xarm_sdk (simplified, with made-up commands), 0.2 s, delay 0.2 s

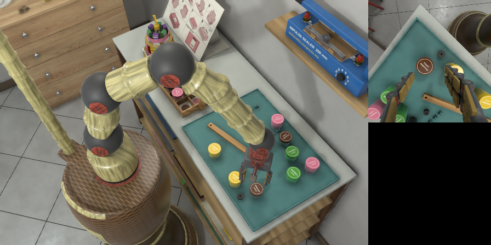R 307 -422 948, 1 0 -100, -34 94 0, 72. Base. Camera -272 -652 2199, 42 40 -82, 60 -80 -8
arm.set_servo_cartesian([307.3, -422.2, 948.2, 180.0, 0.5, -160.1])
arm.set_gripper_position(462)
base.move(0.0, 0.0, 0.0)

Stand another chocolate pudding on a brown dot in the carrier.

arm.set_servo_cartesian([305.4, -439.2, 932.2, 180.3, 0.2, -160.6])
base.move(0.0, -0.1, 0.0)
